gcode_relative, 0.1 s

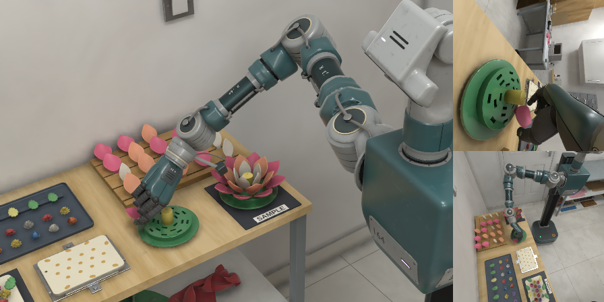R 403 -510 49, 61 -33 -72, 49 87 0, 33, tips 14 14 125, 15 79 125, 7 44 74, -9 40 66, -22 39 60. Base. Camera 659 681 1035, -30 -76 -57, -91 40 -5

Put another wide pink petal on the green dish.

G91 G1 X-0.3 Y-0.1 Z3.9 A0.0 B0.0 C0.0 S33.4
